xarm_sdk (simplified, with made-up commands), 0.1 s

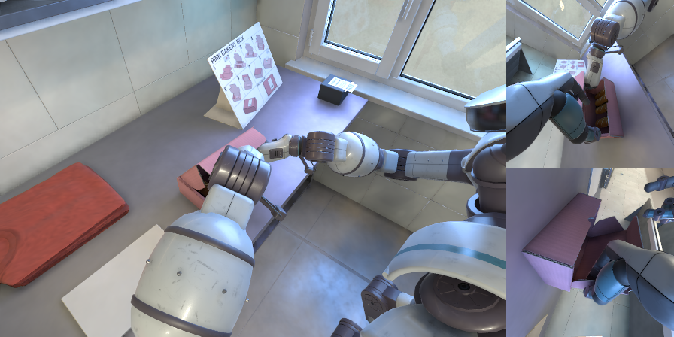R 737 29 118, 96 -8 -27, 10 99 6, 0, tips 19 40 152, 26 57 152, 9 56 79. L 581 209 196, 41 9 -91, -41 91 -9, 40, tips 22 -16 153, 21 -99 155, 9 -54 93. Camera 238 505 738, 47 -49 -73, -69 -72 4
right.set_servo_cartesian([736.6, 28.9, 117.7, 167.2, 74.1, 161.8])
right.set_gripper_position(0)
right.move_thumb(18.9, 39.7, 152.5)
right.move_index(26.4, 57.1, 151.8)
right.move_middle(8.5, 56.2, 78.6)
left.set_servo_cartesian([580.7, 209.1, 196.2, -174.1, 24.4, -153.1])
left.set_gripper_position(286)
left.move_thumb(21.6, -16.2, 152.9)
left.move_index(21.4, -99.2, 154.5)
left.move_middle(8.6, -54.1, 92.6)

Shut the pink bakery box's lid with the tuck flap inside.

right.set_servo_cartesian([738.3, 28.5, 114.6, 168.1, 73.9, 162.6])
right.move_thumb(24.4, 51.1, 149.5)
right.move_index(27.4, 51.3, 149.4)
right.move_middle(8.6, 56.1, 78.6)
left.set_servo_cartesian([581.0, 185.6, 227.9, -173.9, 11.2, -145.5])
left.set_gripper_position(287)
left.move_thumb(21.6, -16.6, 152.9)
left.move_index(21.4, -98.7, 154.5)
left.move_middle(8.7, -54.2, 92.7)
